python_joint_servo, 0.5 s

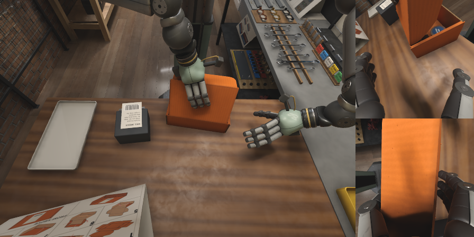R joints 89 31 -90 104 -68 4 166, 511 -13 151, 2 37 -93, 100 -4 1, 89, tips 0 -52 145, 23 55 147, 0 55 146, -23 56 147. L joints 84 32 -108 52 -57 59 78, 620 170 96, -18 -76 -63, -79 49 -36, 126, tips 0 89 137, 23 -89 138, 0 -88 138, -23 -89 138. Torso joints 789. Base. Camera 904 -104 612, -52 2 -86, 0 100 2
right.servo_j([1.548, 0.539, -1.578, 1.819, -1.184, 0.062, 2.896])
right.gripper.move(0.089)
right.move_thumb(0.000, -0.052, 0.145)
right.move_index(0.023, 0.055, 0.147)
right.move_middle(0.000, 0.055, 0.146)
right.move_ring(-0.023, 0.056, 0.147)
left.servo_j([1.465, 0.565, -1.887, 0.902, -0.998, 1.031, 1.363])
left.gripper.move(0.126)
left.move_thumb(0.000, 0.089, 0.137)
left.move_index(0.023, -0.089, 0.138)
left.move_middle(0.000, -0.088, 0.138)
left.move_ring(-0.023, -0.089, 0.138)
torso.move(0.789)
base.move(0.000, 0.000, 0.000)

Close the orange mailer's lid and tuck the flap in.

right.servo_j([1.546, 0.534, -1.581, 1.806, -1.185, 0.077, 2.885])
right.gripper.move(0.087)
right.move_index(0.023, 0.053, 0.147)
right.move_middle(0.000, 0.053, 0.147)
right.move_ring(-0.023, 0.054, 0.147)
left.servo_j([1.323, 0.665, -1.720, 0.934, -1.073, 1.063, 1.521])
left.move_thumb(0.000, 0.103, 0.124)
left.move_index(0.023, -0.102, 0.128)
left.move_middle(0.000, -0.102, 0.129)
left.move_ring(-0.023, -0.102, 0.129)
